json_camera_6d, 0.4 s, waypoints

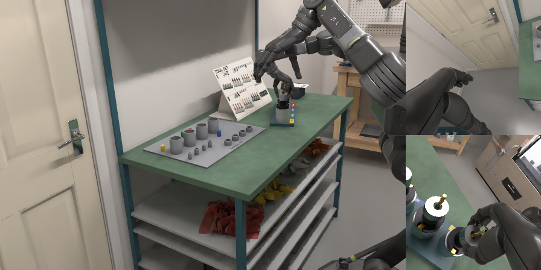R 398 -198 1848, 5 93 37, 99 0 -13, 33, tips 15 22 124, 24 70 125, 7 70 125, -10 42 56, -22 41 51. L 215 -168 1065, 5 93 36, 100 -5 0, 96, tips 15 12 123, 21 -106 124, 4 -106 125, -13 -107 122, -28 -104 102. Base. Camera 668, -5 -93 -37
{"right": {"position": [0.398, -0.198, 1.848], "rotation": [0.118, -0.375, 0.920, 0.992, -0.005, -0.129], "gripper": 0.033, "thumb": [0.015, 0.022, 0.124], "index": [0.024, 0.070, 0.125], "middle": [0.007, 0.070, 0.125], "ring": [-0.010, 0.042, 0.056], "little": [-0.022, 0.041, 0.051]}, "left": {"position": [0.215, -0.168, 1.065], "rotation": [-0.018, -0.364, 0.931, 0.999, -0.054, -0.002], "gripper": 0.096, "thumb": [0.015, 0.012, 0.123], "index": [0.021, -0.106, 0.124], "middle": [0.004, -0.106, 0.125], "ring": [-0.013, -0.107, 0.122], "little": [-0.028, -0.104, 0.102]}, "base": [0.000, 0.000, 0.000]}

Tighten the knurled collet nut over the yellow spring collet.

{"right": {"position": [0.397, -0.197, 1.848], "rotation": [0.842, -0.235, 0.486, 0.538, 0.282, -0.795], "gripper": 0.018, "thumb": [0.020, 0.062, 0.109], "index": [0.021, 0.049, 0.118], "middle": [0.006, 0.050, 0.117], "ring": [-0.010, 0.041, 0.056], "little": [-0.022, 0.041, 0.051]}, "left": {"position": [0.215, -0.168, 1.065], "rotation": [-0.018, -0.365, 0.931, 0.999, -0.054, -0.002], "gripper": 0.096, "thumb": [0.015, 0.012, 0.123], "index": [0.021, -0.106, 0.124], "middle": [0.004, -0.106, 0.125], "ring": [-0.013, -0.107, 0.122], "little": [-0.028, -0.104, 0.102]}, "base": [0.000, 0.000, 0.000]}
